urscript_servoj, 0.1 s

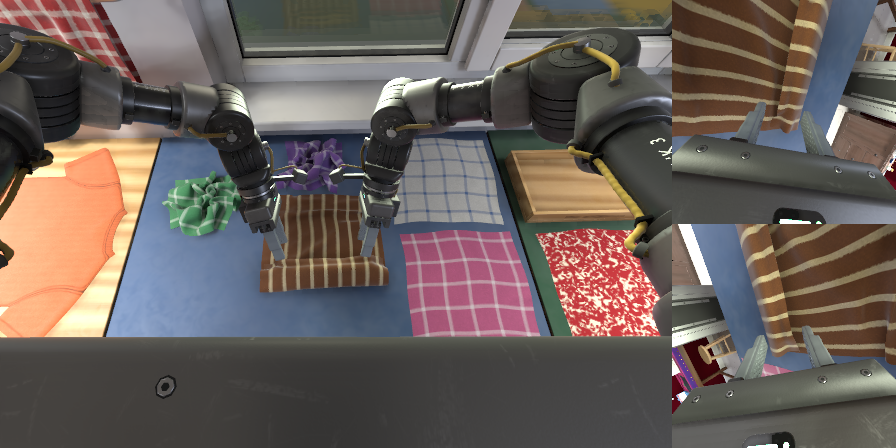R joints 80 9 -116 80 -61 28 73, 409 -61 839, -51 18 -84, 86 5 -51, 50. L joints 82 18 -119 89 -54 26 77, 401 117 839, -50 -23 -84, -85 -4 52, 50. Torso joints 798. Base. Head 0 62. Camera 114 0 1475, 47 0 -88, 0 -100 0
servoj([1.3969, 0.1490, -2.0233, 1.3958, -1.0584, 0.4841, 1.2688]) # right
rq_move(139) # right
servoj([1.4283, 0.3205, -2.0827, 1.5506, -0.9503, 0.4547, 1.3500]) # left
rq_move(139) # left
set_torso([0.798])
set_base([0.000, 0.000, 0.0000])
set_head([-0.0014, 1.0811])

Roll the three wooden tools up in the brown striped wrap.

servoj([1.4104, 0.1773, -2.0008, 1.4710, -1.0477, 0.4134, 1.3055]) # right
servoj([1.4456, 0.3474, -2.0657, 1.6262, -0.9426, 0.3766, 1.3838]) # left
set_base([0.000, 0.000, 0.0003])
set_head([-0.0042, 1.0815])
